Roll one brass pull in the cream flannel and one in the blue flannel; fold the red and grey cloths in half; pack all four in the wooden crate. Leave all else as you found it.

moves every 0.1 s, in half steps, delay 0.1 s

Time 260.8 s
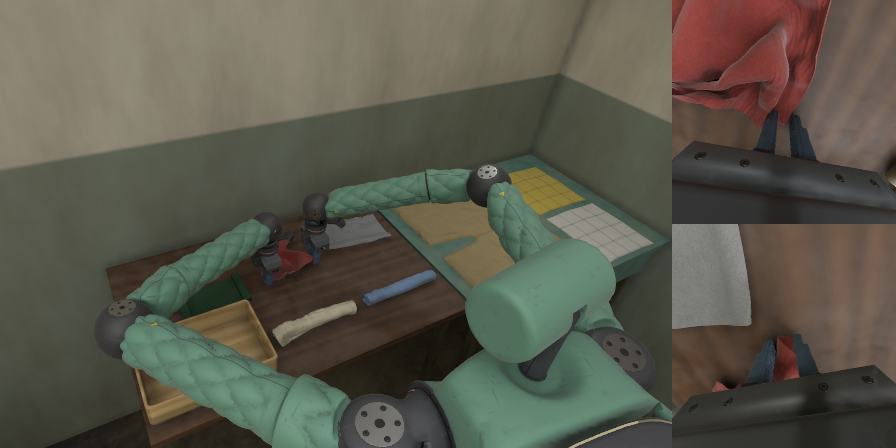C538 R500769537500600500548500412026e616669510 L465769510500600500548500412017e409694397

R502496500500500502490 L499500504
R502498500500500502492 L499500504500500500494
R504498499500500500492 L499500504499500502494
R504498499500500500495 L497500505
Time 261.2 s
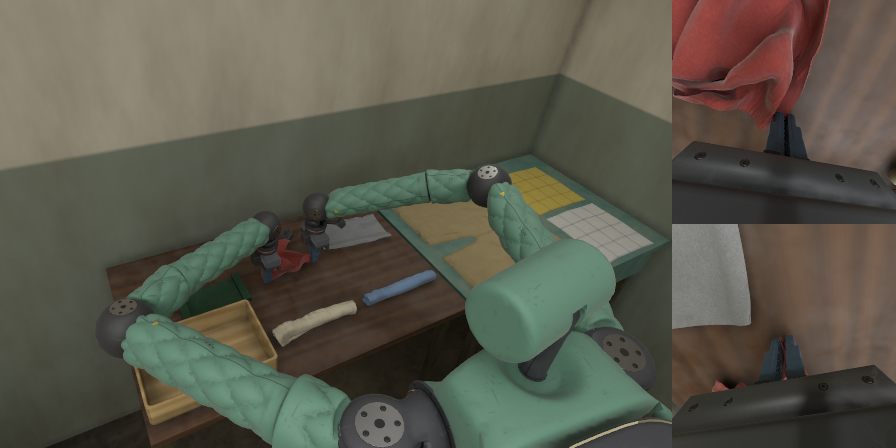C538 R499769537499600501548501412007e617669510 L464769511500600500548500412001e409694398

L499500504500500500500
hold
hold
hold
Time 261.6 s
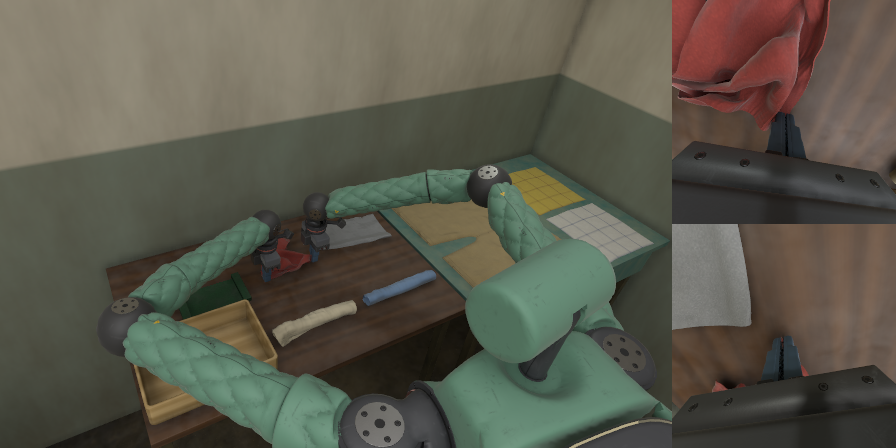C538 R500769537499600500548501412003e617669510 L464769512500600500548500412001e410694399

L503500489
L507500480
L512500474
L514500474
L512500474
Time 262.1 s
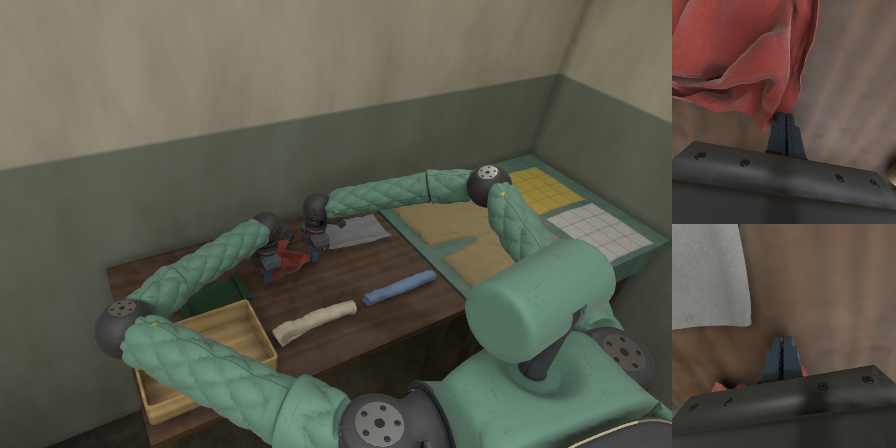C538 R500769537499600500548501412003e617669510 L465769509500600500548500412001e409695397

L512500474
L512500474
L512500472
L512500472
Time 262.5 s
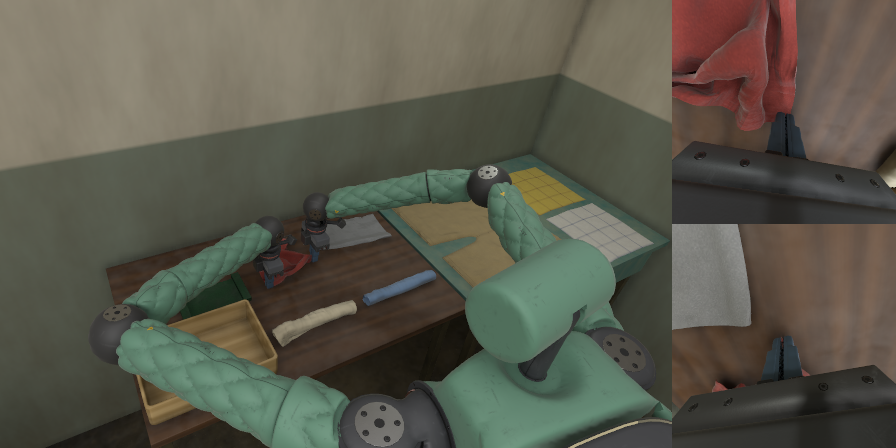C538 R500769537499600500548501412003e617669510 L467769504500600500548500412001e407695394

L512500474e500500500
L510500483e500500502
hold
hold
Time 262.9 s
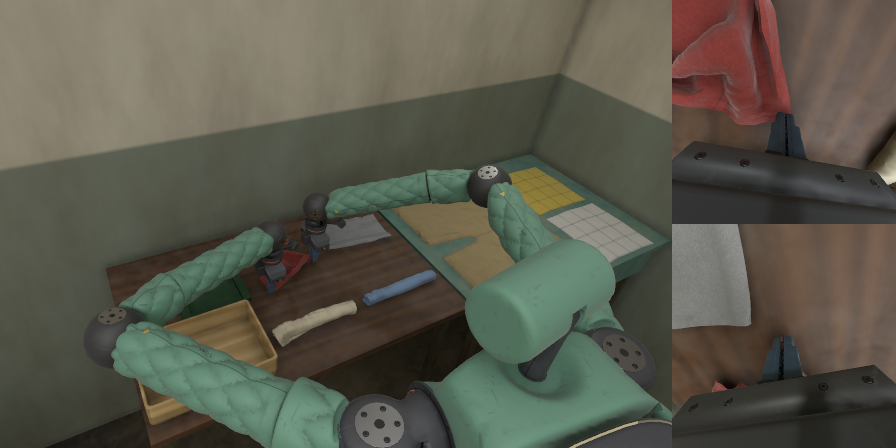C538 R500769537499600500548501413003e617669510 L469769500500600500548500412001e406694392

hold
L500498500510500508507
L499496502522500513518
L497494505524500513500
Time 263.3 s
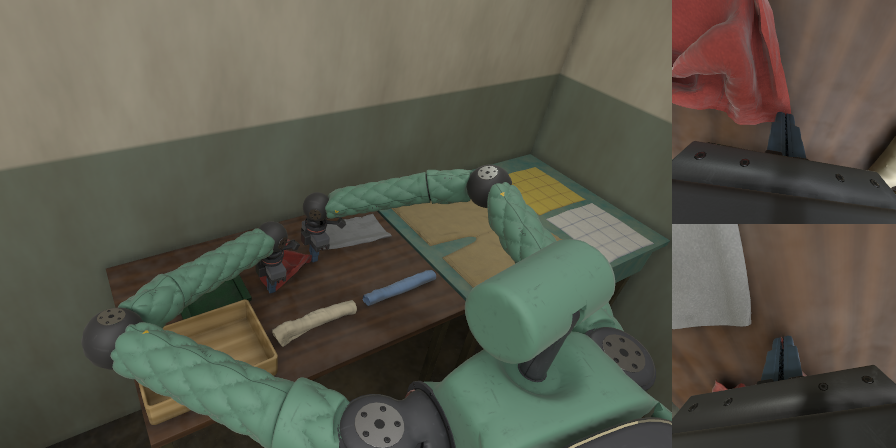C538 R500769537499600500548501413003e617669510 L469769500497600505548505412008e406694391

L494496508517500510515
L493496512
L495498512498500500505
L497500511488500495500
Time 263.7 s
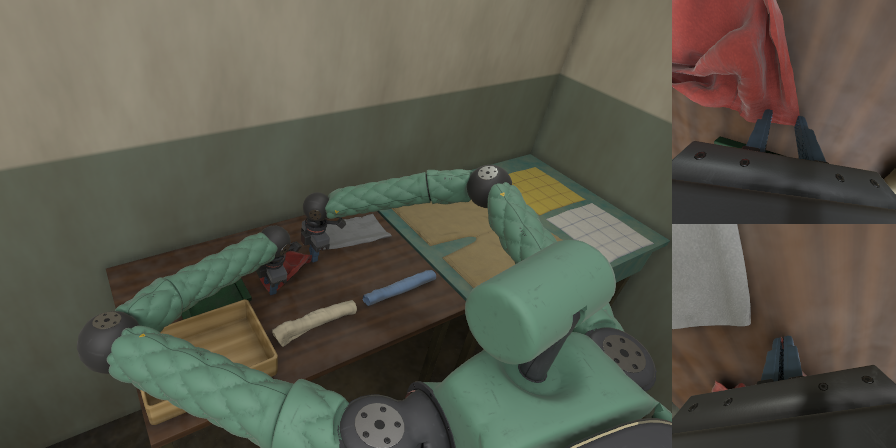C538 R500769537499600500548501413003e617669510 L467768502492599514547516413037e405694389

L498502507484500492500
L499504502481500490500
L500504500484500492500
L502502500490500494500
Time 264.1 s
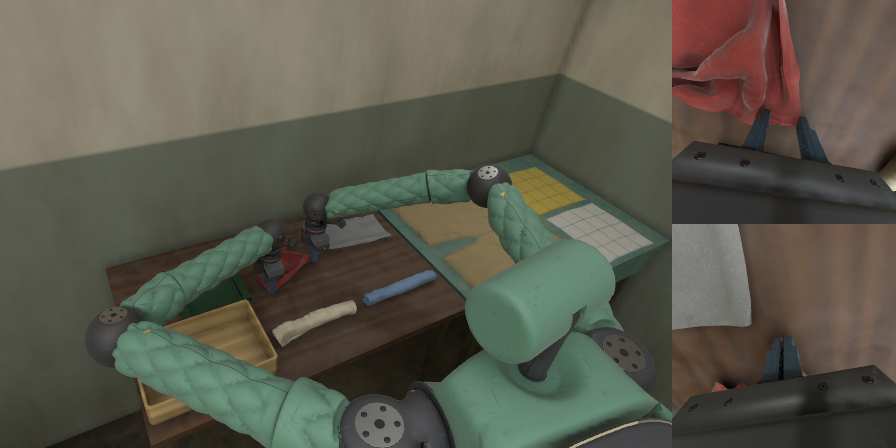C538 R500769537499600500548501412003e617669510 L466769504498600503548503412037e407694392

L501500498496500499490
L503500495500500500490
L505500495500500500492
L504500493
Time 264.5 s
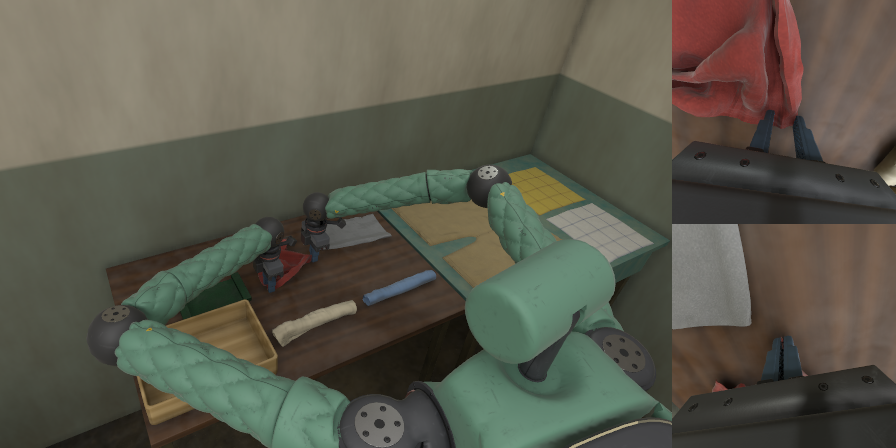C538 R500769537499600500548501412003e617669510 L467769503500600500548500412024e407695393

L504500493500500500497
L506500492
L506500492500500500494
L506500492
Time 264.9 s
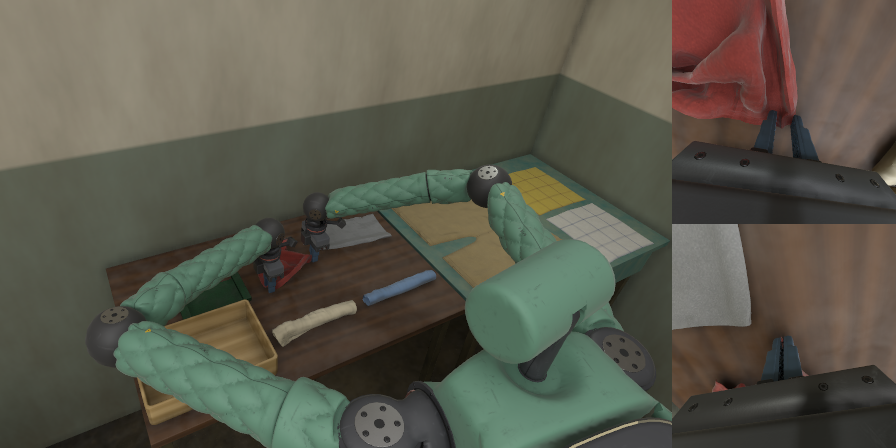C538 R500769537499600500548501412003e617669510 L467769502500600500548500412016e407695393

L504500493500500500495
L506500492
L506500492500500500495
L506500490498500500495e504500509
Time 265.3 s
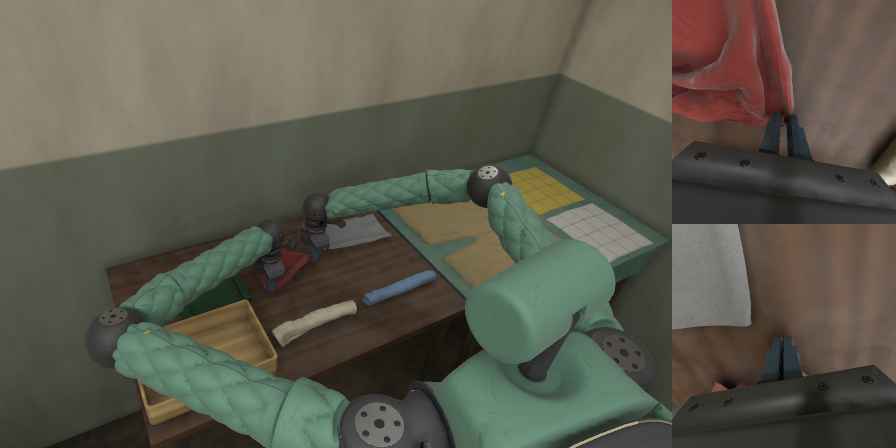C538 R500769537499600500548501412003e617669510 L468769501500600500548500412003e406695392

L506500490
hold
hold
hold
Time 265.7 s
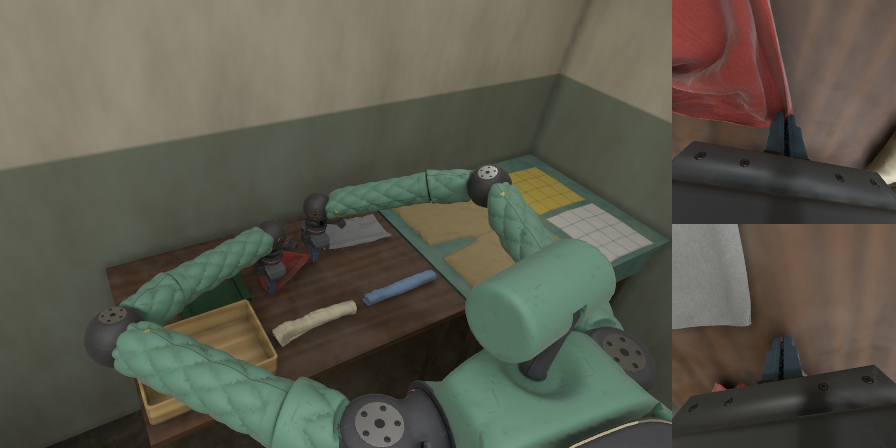C538 R500769537499600500548501413003e617669510 L468769500500600500548500412003e406694392

R507476494 L499476504
R512454491 L495452512
R515438492 L494434516
R513434493 L494430518
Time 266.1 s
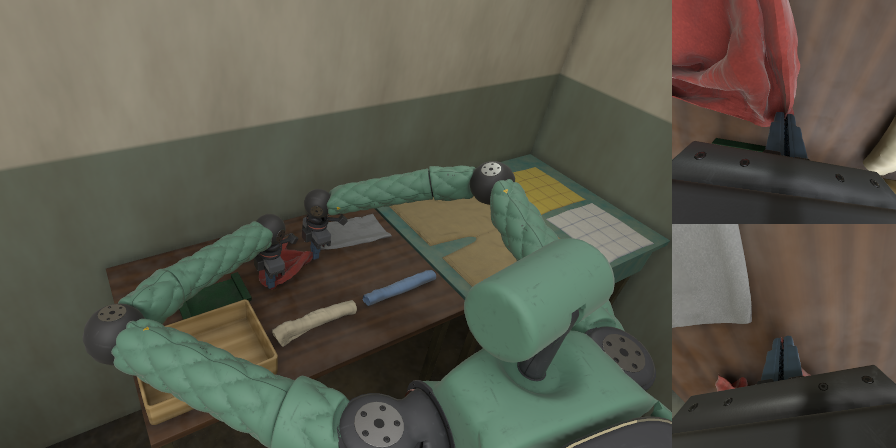C538 R501763536499600501548501413003e619666510 L467764502500600499548499412003e406693392

R509430496e496498501 L494430518e509476520
R508430498e497476495 L493426520e509472520
R508424500 L489422523e510474522
R508414498 L489414523e512474524
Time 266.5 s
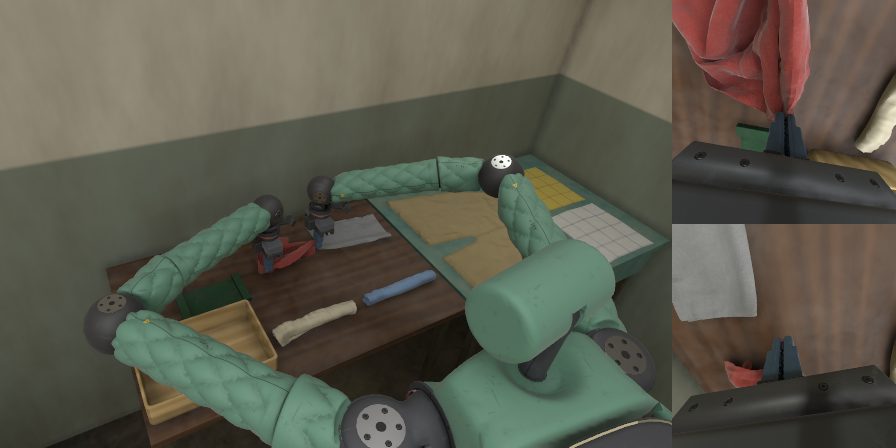C538 R502747536499600501548501412003e623656509 L465747507500600499548499412003e407685395

R507416496 L490416519e512474522
R508414498 L492414518e511472520
R506412501 L494414516
R506416499 L497416511
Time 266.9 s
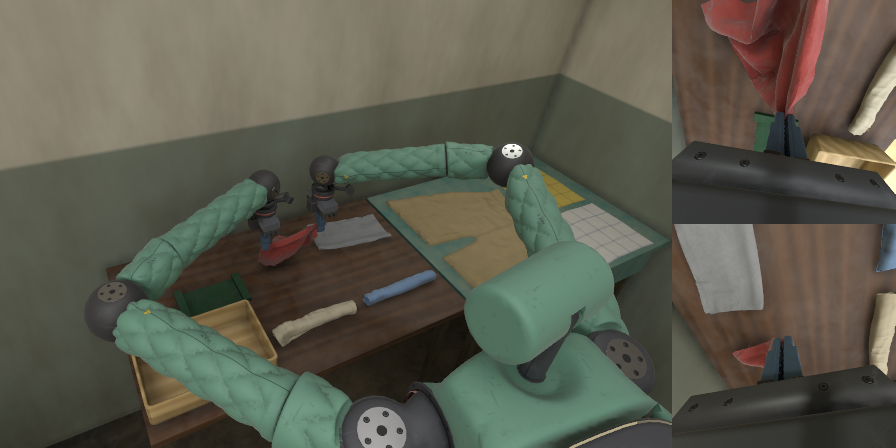C538 R503733536499600501548501413003e625650508 L463732511500600499548500412003e408680396

R503420497 L498420507
R503422497 L501422504
R501420498 L500422502e513470519
R504424499 L500422502
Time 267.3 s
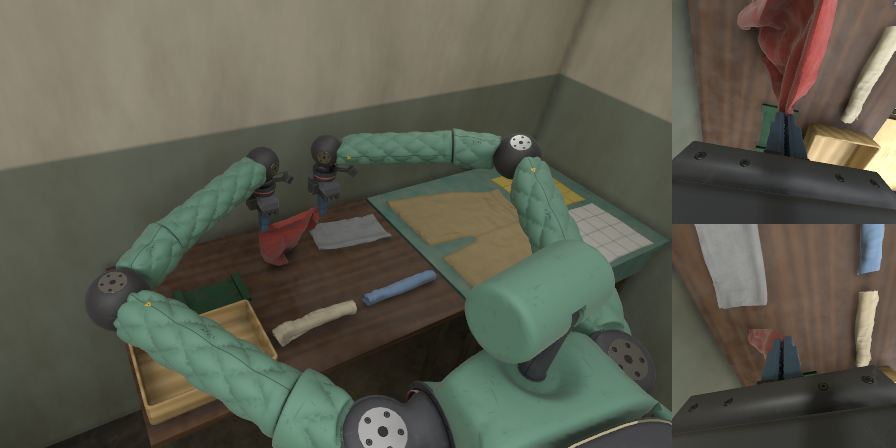C538 R504717535499600500548501412003e627643506 L462717512500600499548499412003e410674398

R504424499e483476490 L500422502
R503424497 L502424501
R501424498 L502424500
R503430497 L504430499
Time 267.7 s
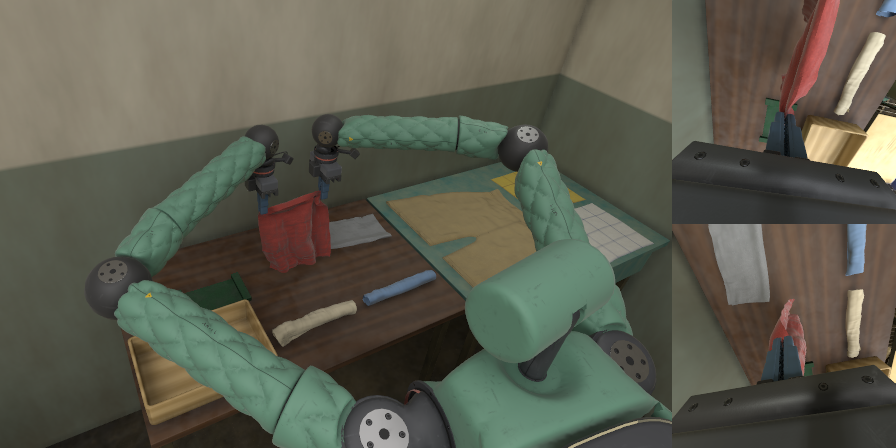C538 R504702535499600501548501413003e627636503 L462702513500600499548499412003e411667399

R504454499 L504454499
L504482499
R502498500 L502496500
hold
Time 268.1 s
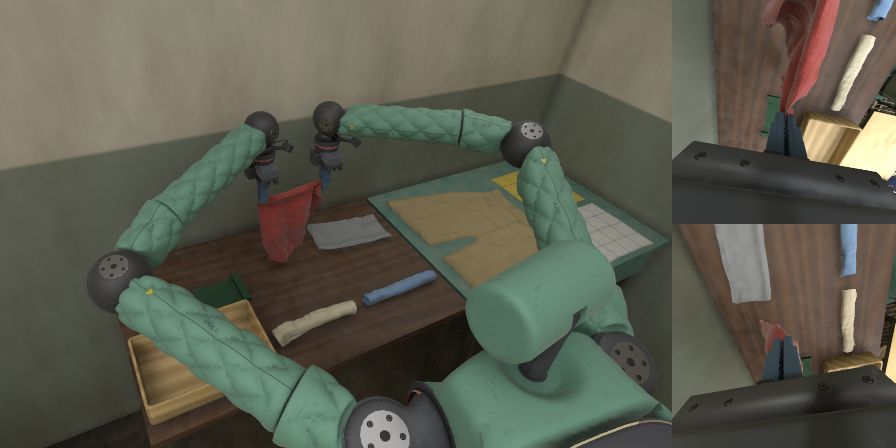C538 R504694535499600500548501412003e627632502 L462694513500600499548500412003e412664400

hold
hold
hold
L503496497
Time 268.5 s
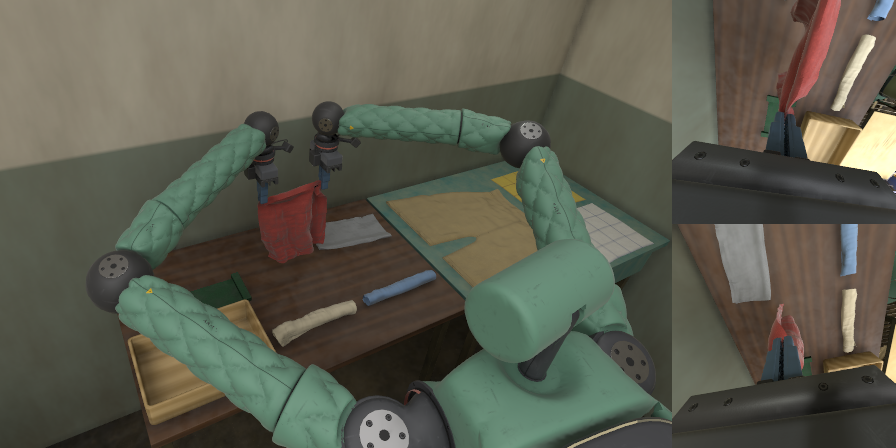C538 R503694535499600500548501412003e627632502 L462694513500600499548500412003e412663400

R503496497 L503496497
hold
hold
hold
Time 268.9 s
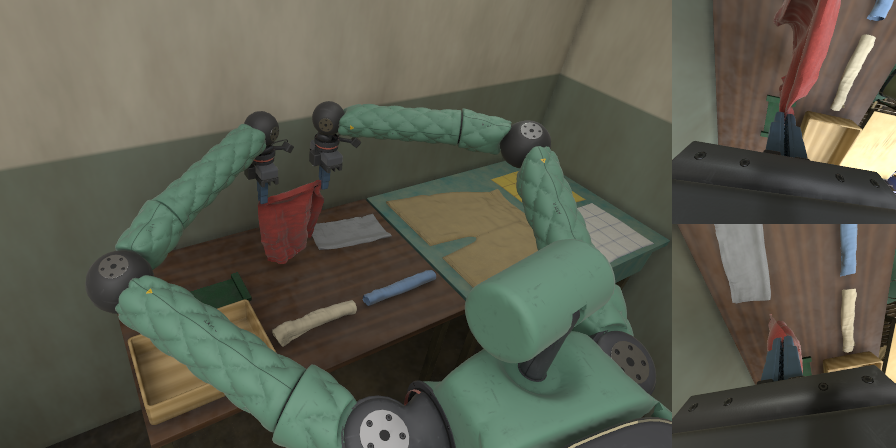C538 R504694535499600500548501412003e627632502 L462694513500600499548500412003e412663400

hold
hold
hold
hold
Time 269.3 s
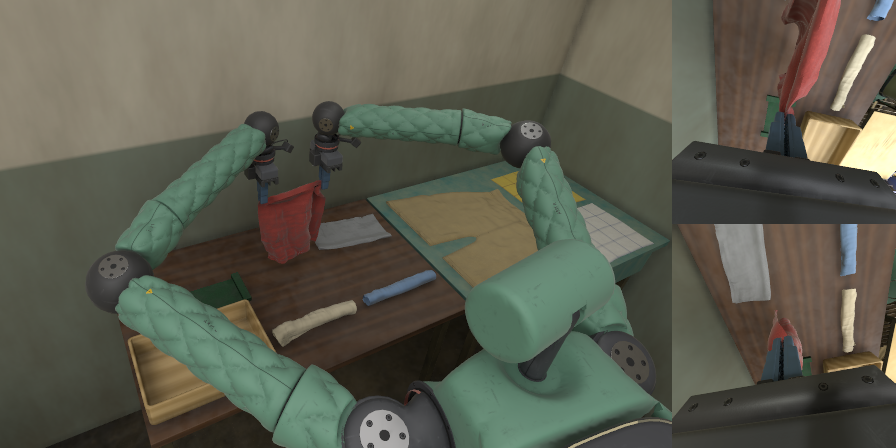C538 R504694535499600500548501412003e627632502 L462694513500600499548500412003e412663399

hold
hold
hold
hold
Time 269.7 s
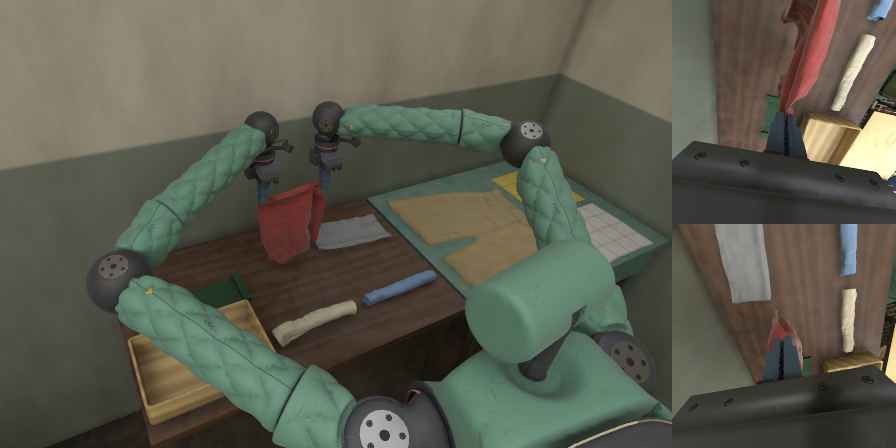C538 R504694535499600500548501412003e627632502 L462694513500600499548500412003e412663399

hold
hold
hold
hold
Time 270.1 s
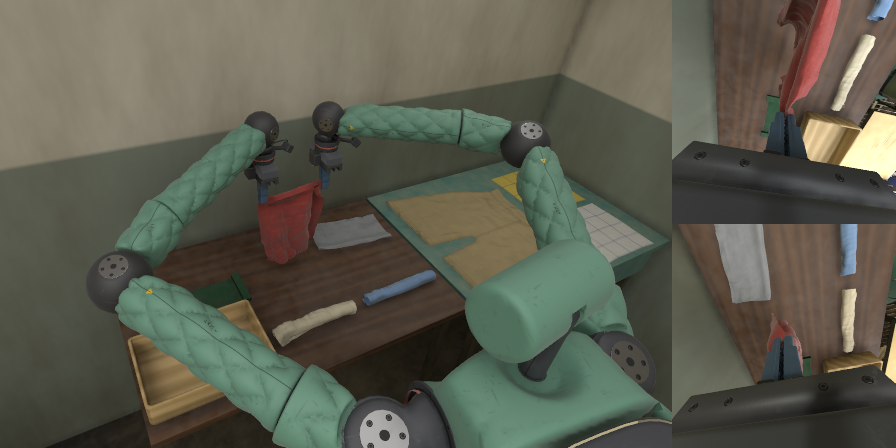C538 R504694535499600500548501412003e627632502 L462694513500600499548500412003e412663399

hold
hold
hold
hold
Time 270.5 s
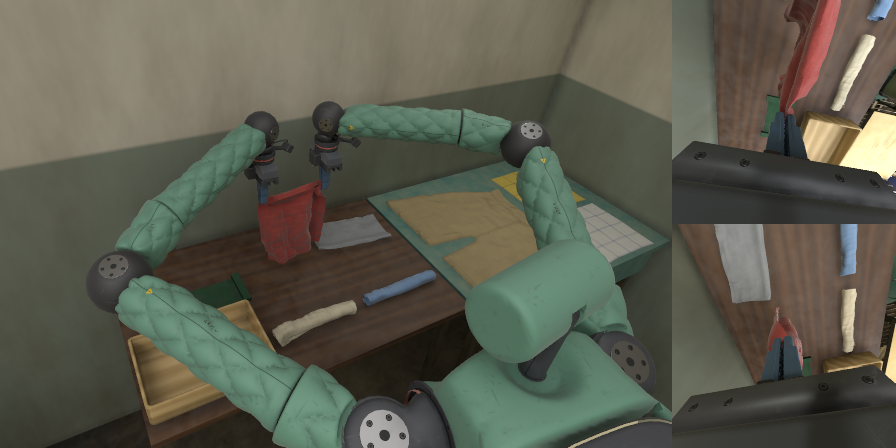C538 R504694535499600500548501412003e627632502 L462694513500600499548500412003e412663399

hold
hold
hold
hold
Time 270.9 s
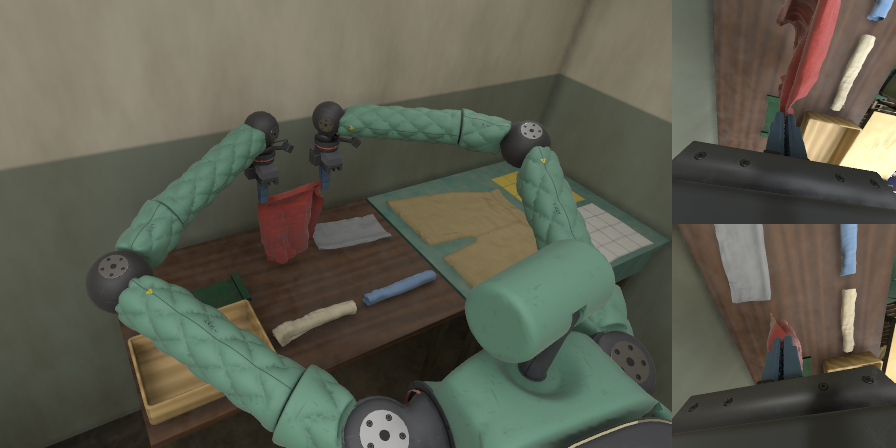C538 R504694535499600500548501412003e627632502 L462694513500600499548500412003e412663400

hold
hold
hold
hold
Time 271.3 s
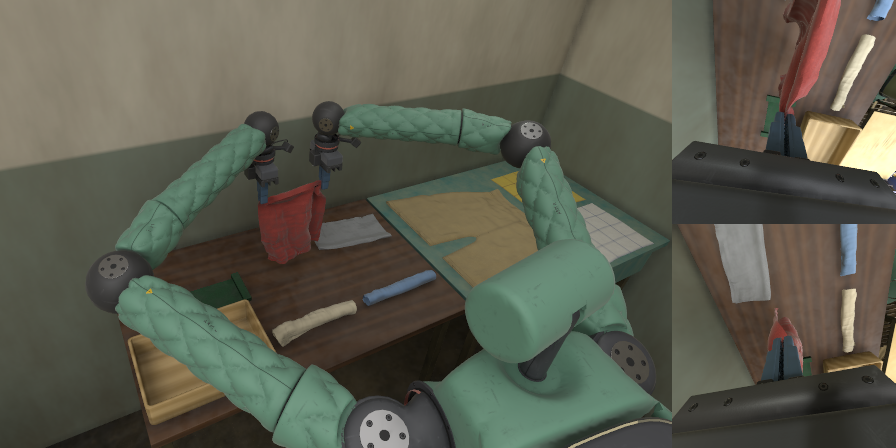C538 R504694535499600500548501412003e627632502 L462694513500600499548500412003e412663399

hold
hold
hold
hold
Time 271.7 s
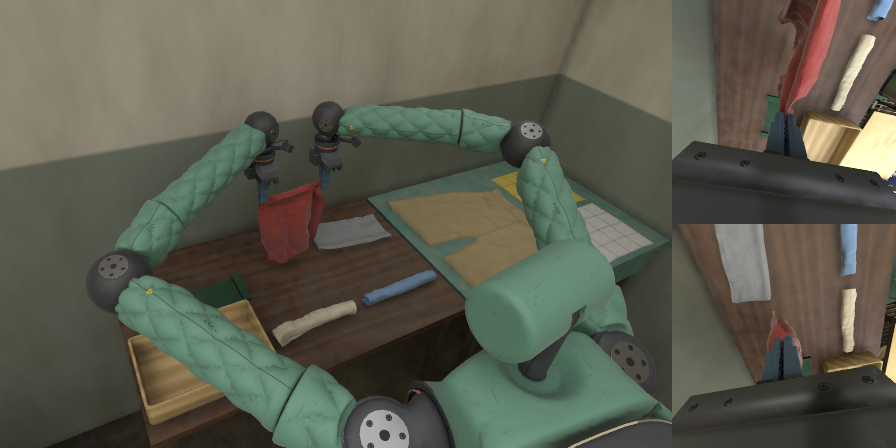C538 R504694535499600500548501412003e627632502 L462694513500600499548500412003e412663399

hold
hold
hold
hold
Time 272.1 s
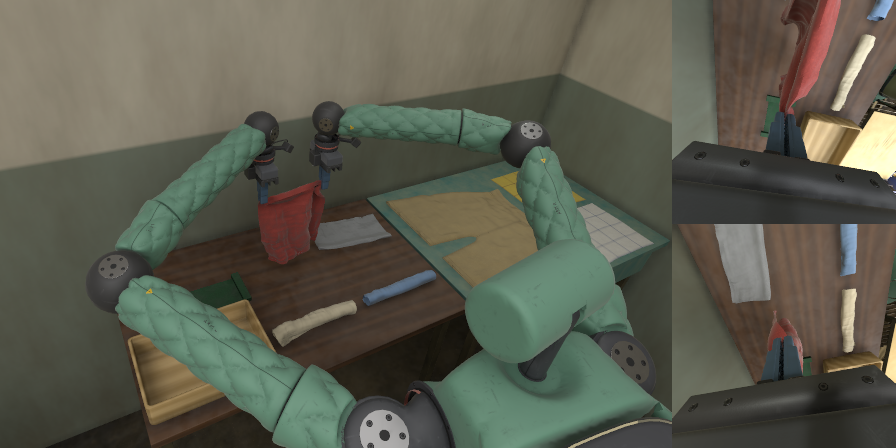C538 R504694535499600500548501412003e627632502 L462694513500600499548500412003e412663399

hold
hold
hold
hold
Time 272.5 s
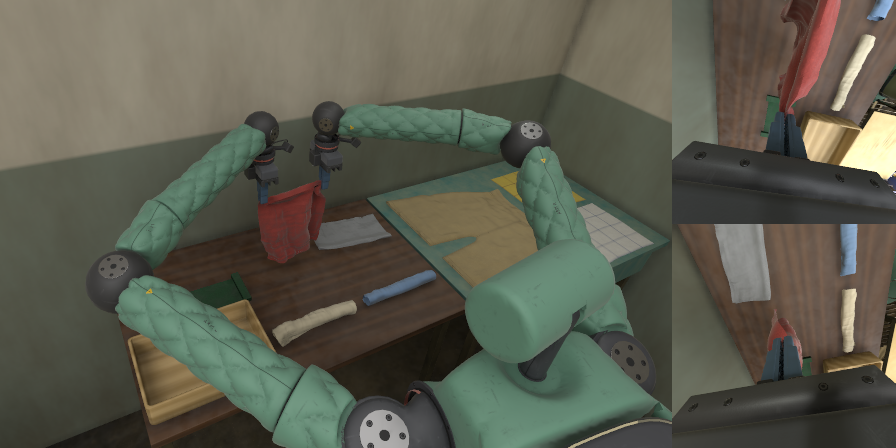C538 R504694535499600500548501412003e627632502 L462694513500600499548500412003e412663399

hold
hold
hold
hold
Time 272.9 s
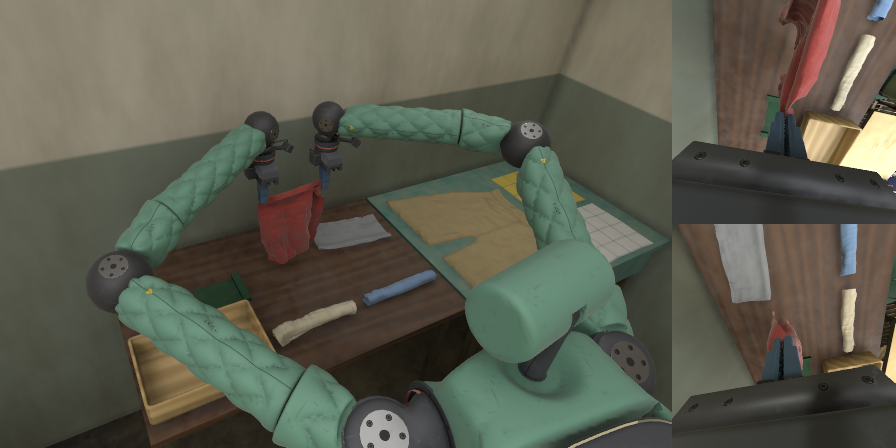C538 R504694535499600500548501412003e627632502 L462694513500600499548500412003e412663399

hold
hold
hold
hold
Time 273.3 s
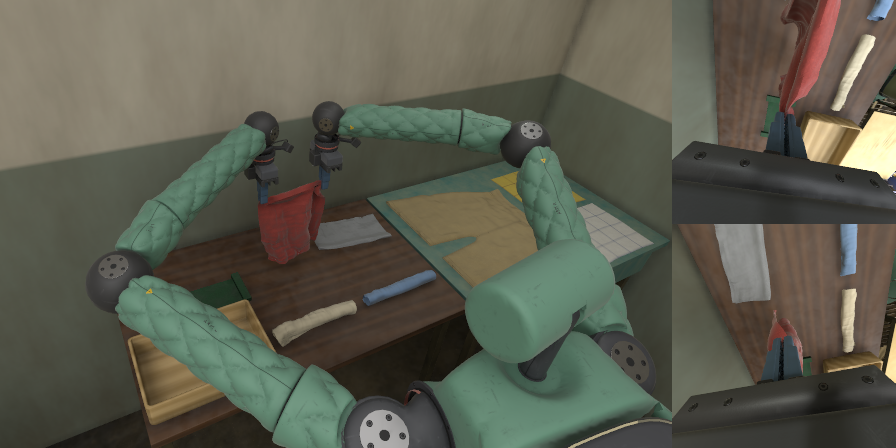C538 R504694535499600500548501412003e627632502 L462694513500600499548500412003e412663399

hold
hold
hold
R487496514 L485496514
R468494530 L468494528e512502522
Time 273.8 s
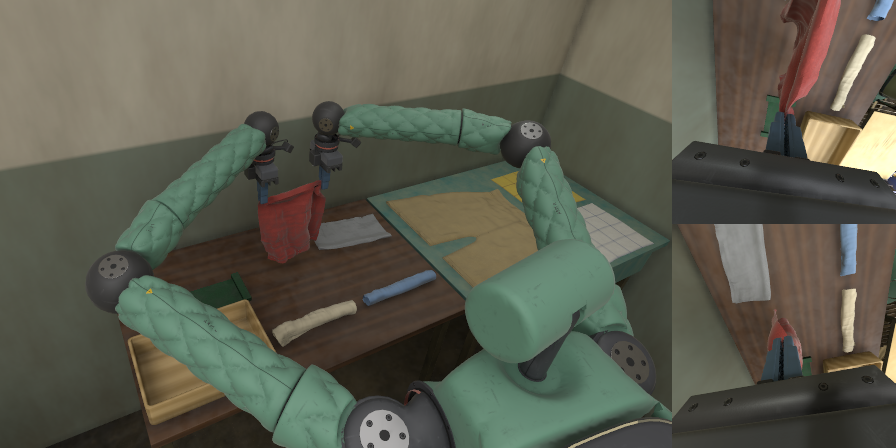C538 R504694535499600500548501412003e627632502 L462694513500600499548500412003e412663399

R458496539 L460494537e514502525
R458496539 L458496539e518500531
R462496538 L462496540
R463494542 L463494544
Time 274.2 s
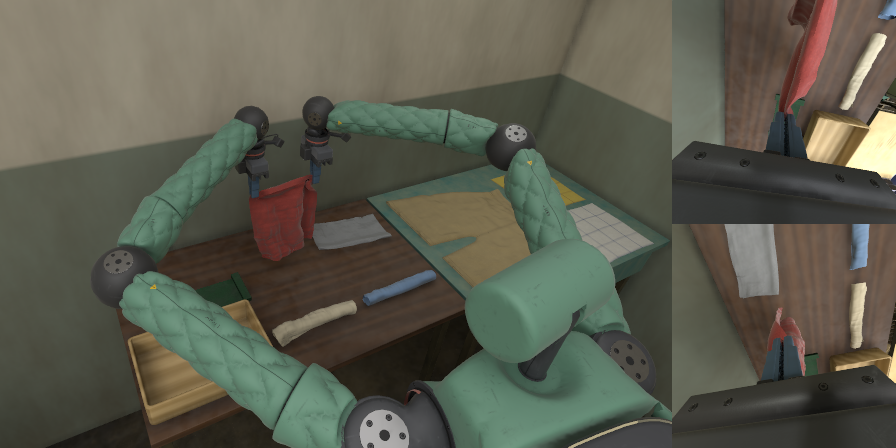C538 R496694542500600500548500412003e617635501 L454694520500600499548499412003e414663402

R463496544 L463496544
R464498546 L462498546
R463500544 L464498546
R466500539 L466500539e529500542
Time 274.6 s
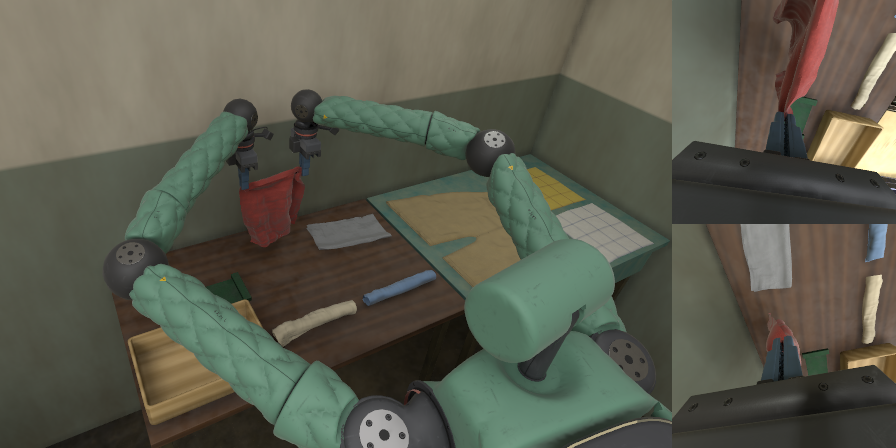C538 R486694553500600500548500412003e602641499 L445694531500600499548499412003e418663410

R473498531 L475498531e526502537
R481498521 L481496521502500501500
R488500511 L488500511
R493504504 L493504506
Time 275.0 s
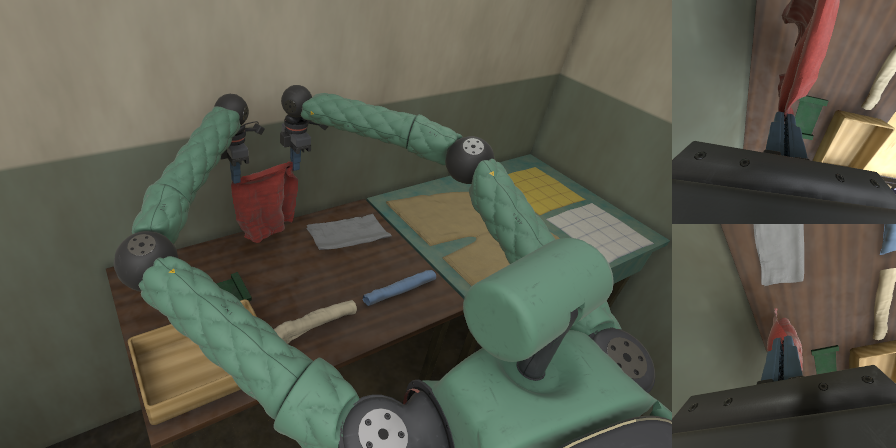C538 R481694559500600500548500413003e594643497 L439695537500600499548499412003e420662413

R497506503 L495506503
R500510498 L500510500
R509516487 L507516486
R516522473 L516522473
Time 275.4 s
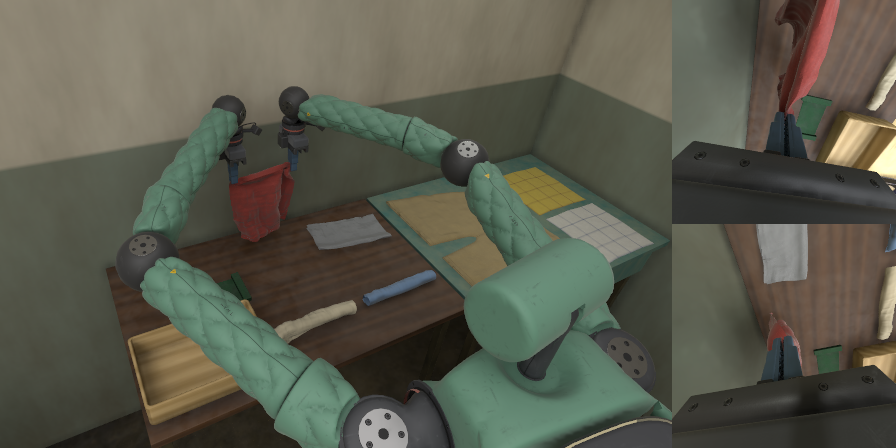C538 R479696560500600500548501413003e592645497 L438697538500600500548500412003e420663413

R527528458 L524528457
R531532449e526510514 L531532449
R531532449 L530532447e482522478
R529530452 L527530452
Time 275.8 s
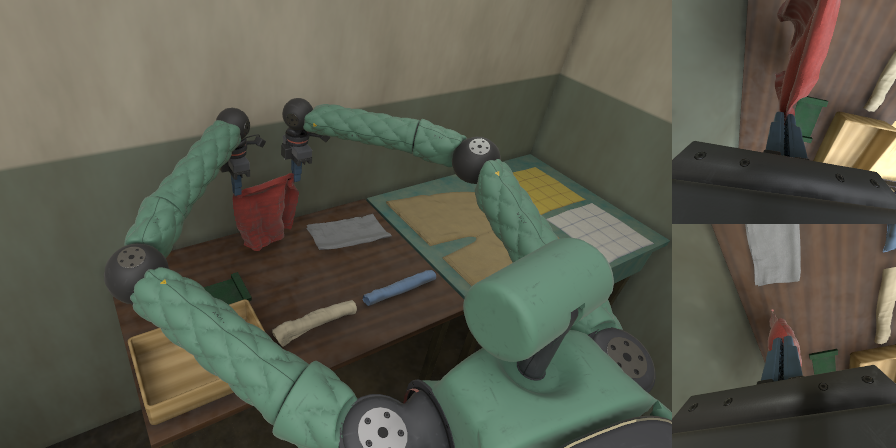C538 R483703553499600501548501413003e601644500 L442703530499600500548500412003e416667407

R527530452 L526528455
R530532454 L527532452
R528532454 L528530454
R529534452 L529532452
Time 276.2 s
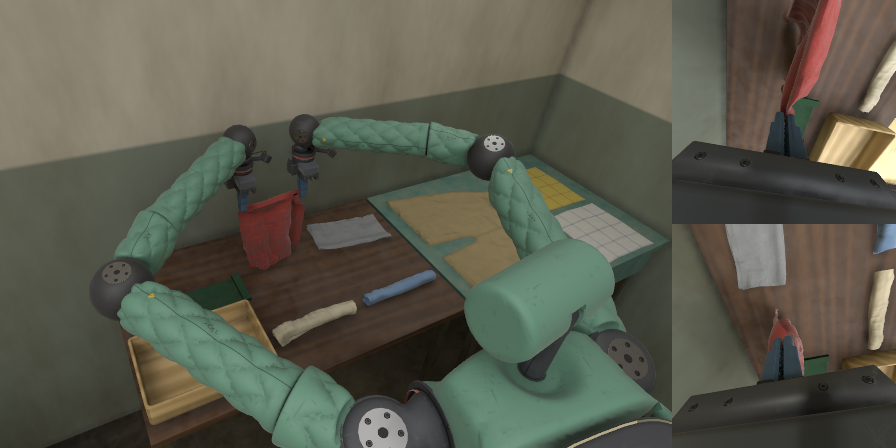C538 R488710543499600501548501413003e610643502 L447710521499600500548500412003e411670400

R529536452 L529534452e490518484
R528538454 L527538452
R527542452e510518508 L527542452
R528542454 L528542454
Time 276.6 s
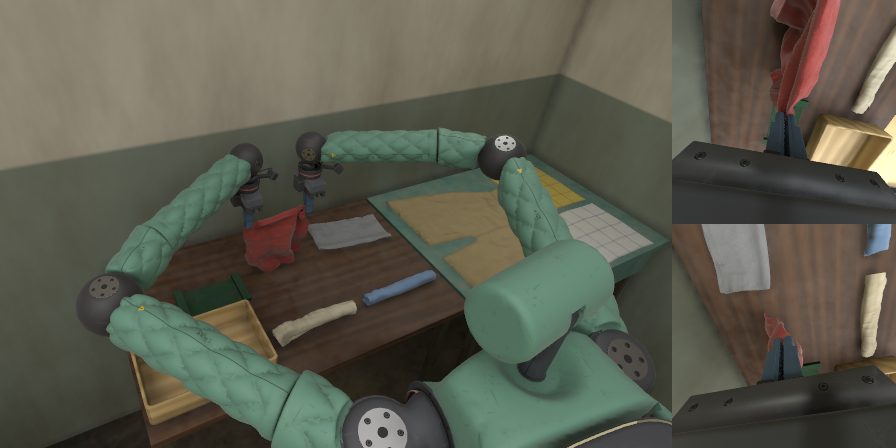C538 R494718534499600501548501413003e617644504 L452718511499600500548500412003e407673393

R526542456 L526542456
R524542463 L521540462
R520540470 L519538469
R515532476 L515532476
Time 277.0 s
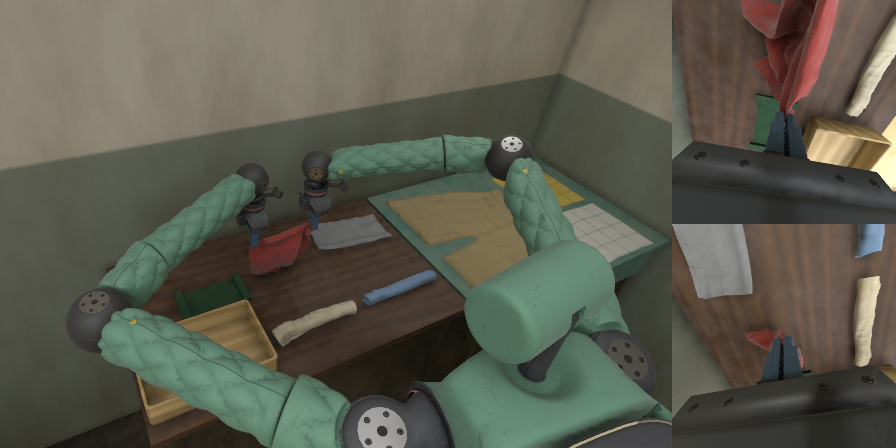C538 R498727525499600501548501413003e622645506 L457727502500600500548500412003e404678387

R509518485 L509518485
hold
hold
hold
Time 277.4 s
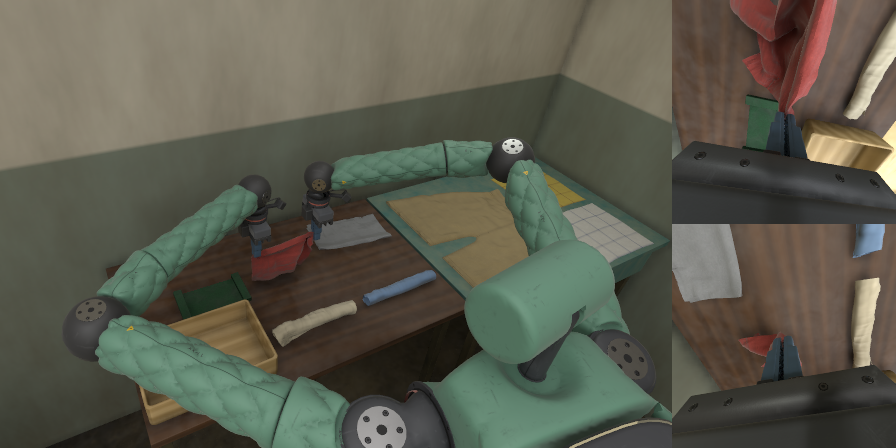C538 R500732522499600500548501412003e623646506 L458732499500600500548500412003e403680385

hold
hold
R502496500 L502496501
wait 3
R519516469 L519516469e499508496
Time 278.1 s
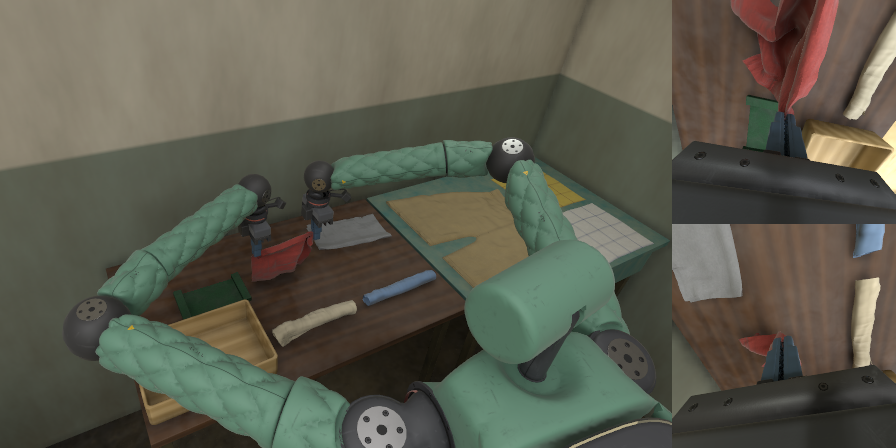C538 R500732522499600500548501412003e623646506 L458732500500600500548500412003e404680386

R535536442e510512506 L533536440e490516478
R539548433 L539546431e489522472
R532540445 L531540443
R529550452 L528548454
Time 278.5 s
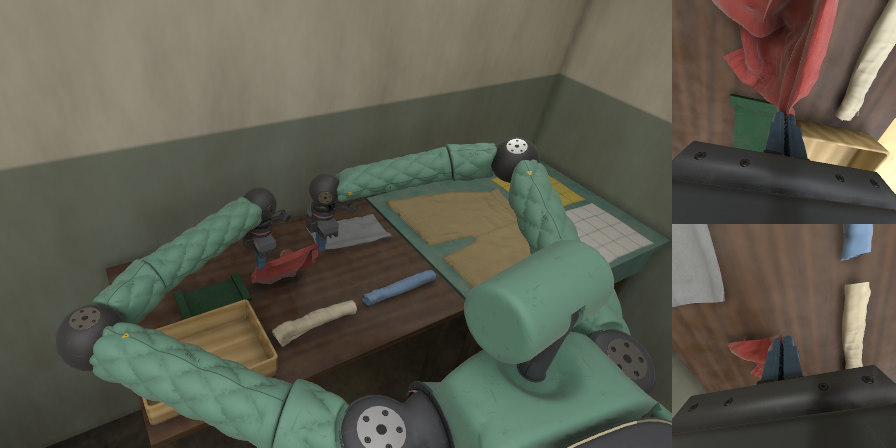C538 R505738514499600501548501413003e627646507 L463738491500600500548500412003e402681380

R525548459 L525548459
R525548461 L525548459
R527550458 L524548457
R527550458e491524506 L524550457
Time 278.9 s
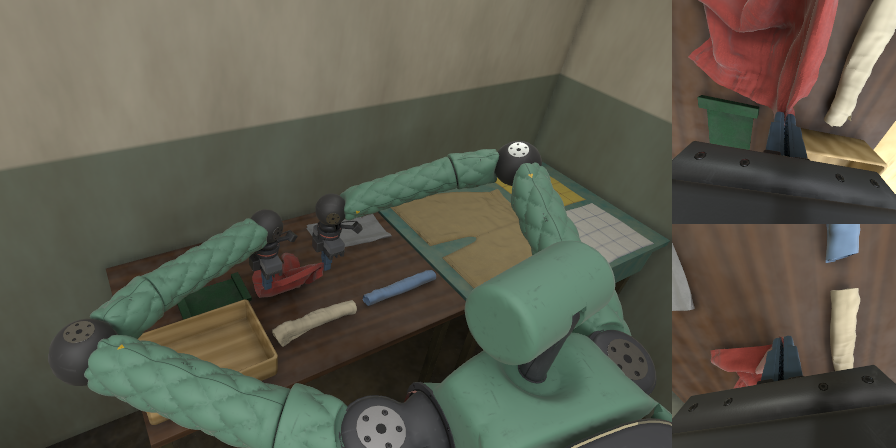C538 R510750503499600501548501412003e630651508 L469750481500600500548500412003e400687375

R523552459 L525552459
R521560462 L523558461
R521566466 L520566464
R515550476 L515550476
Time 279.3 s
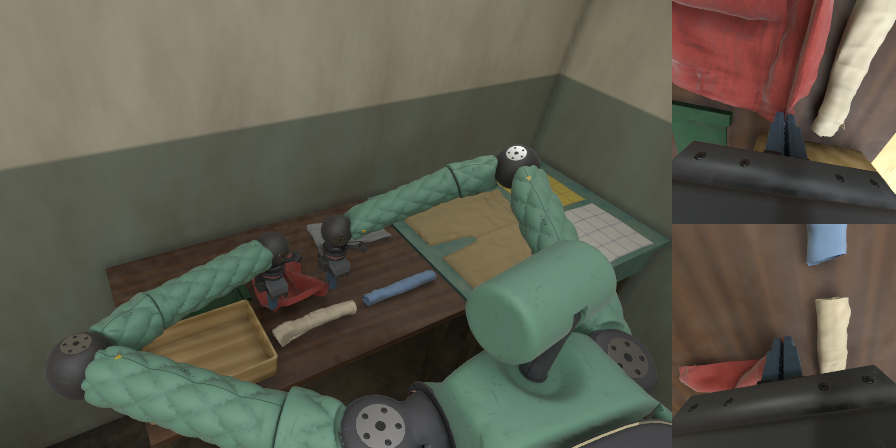C538 R515762495499600501548501412003e630655510 L473762472500600500548500412003e399692371

R511532485 L509532485e504512507
R506512492 L504512493
L503500497
hold
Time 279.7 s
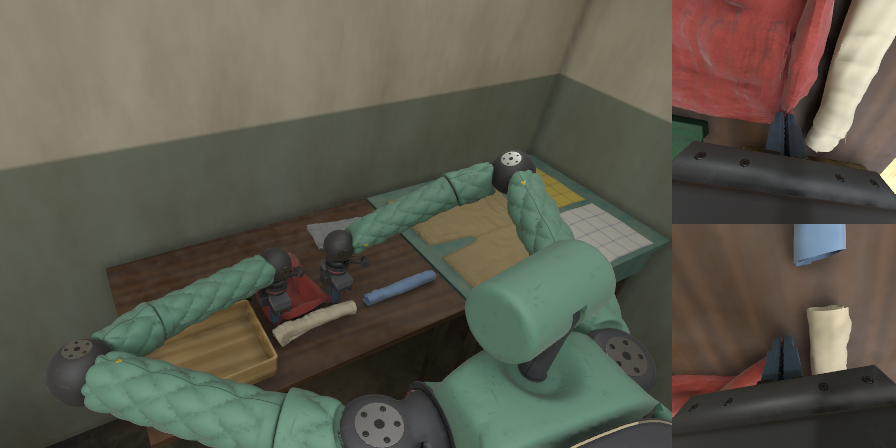C538 R516768493499600500548501412003e629657510 L474768470500600500548500412003e399693371

hold
R502498500500500500511
hold
R504498499
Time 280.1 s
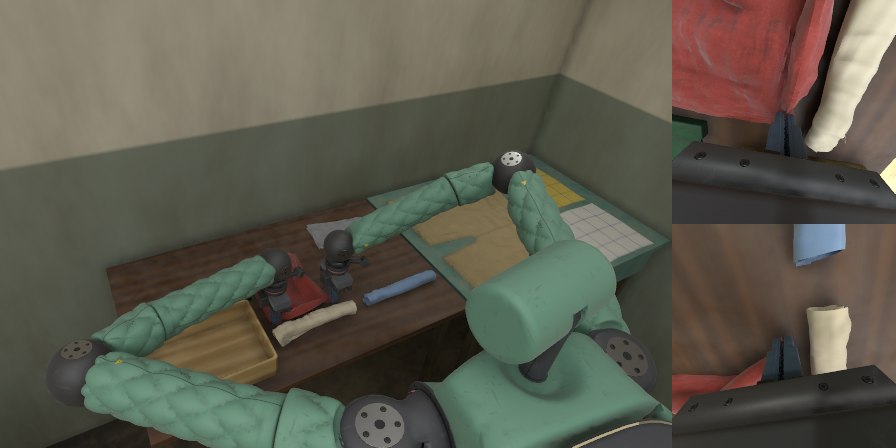C538 R516768493500600500548501412014e629657510 L474768470500600500548500412003e399693371

hold
R504496499500500500512
R504494501
R505488505500500500506
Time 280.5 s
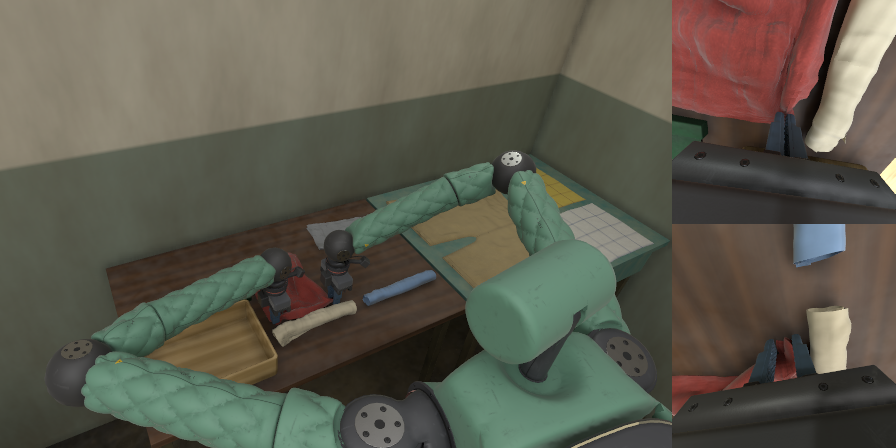C538 R516768493500600500548500412026e629657510 L474768470500600500548500412003e399693371

R508472506
R508458506
R507466502
hold
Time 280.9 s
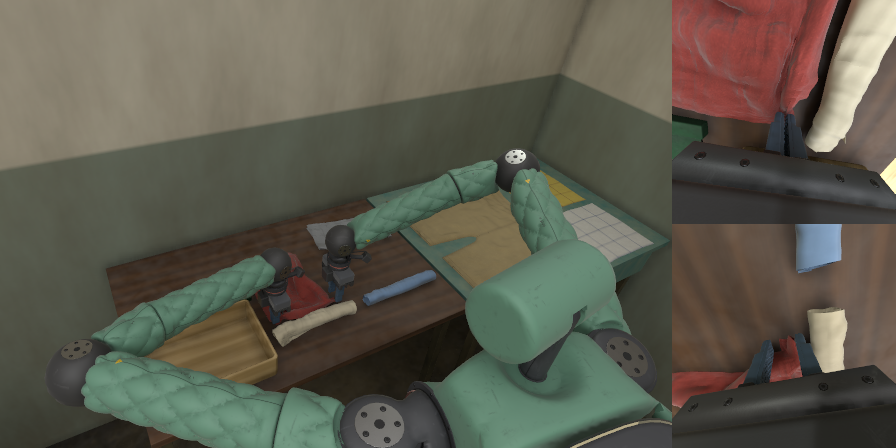C538 R517764494500600500548500413032e632655510 L474768470500600500548500412003e399693371

R502496500
hold
hold
hold
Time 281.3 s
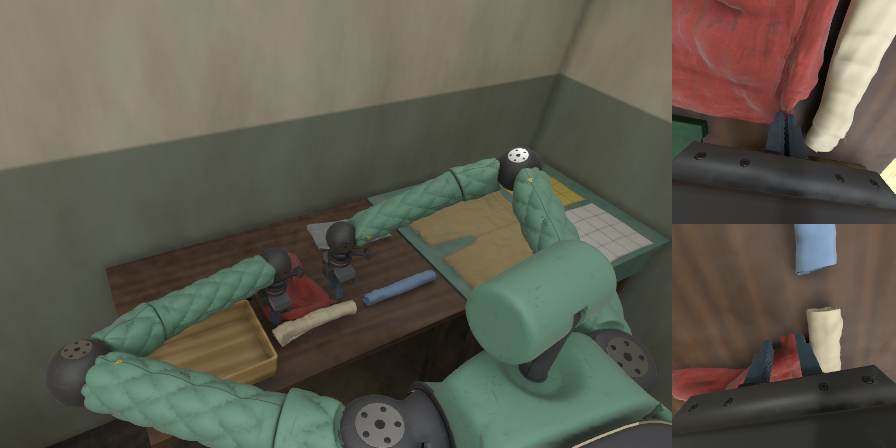C538 R517762495500600500548500412032e632654510 L474768470500600500548500412003e399693371

R497470511500500500503
R490446525500500500504e495484495
R482440537
R480456544
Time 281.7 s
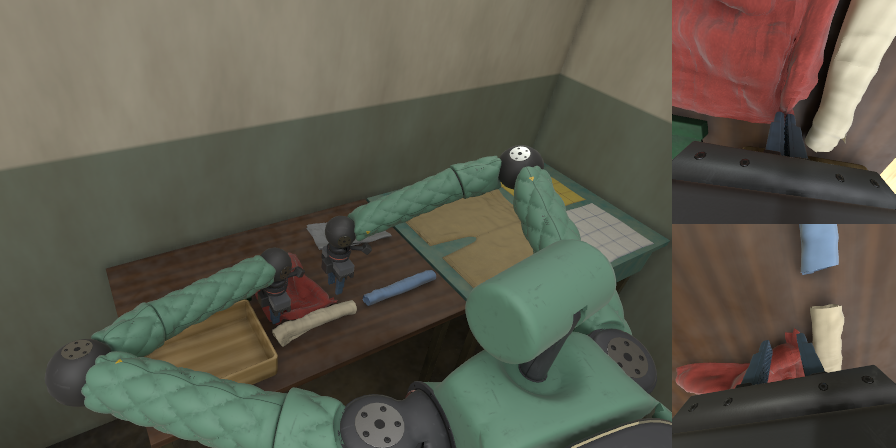C538 R516757497500600500548500412036e633652509 L474768470500600500548500412003e399693371

R471470557
R461482567
R449488576
R440490583502500501503e438530499
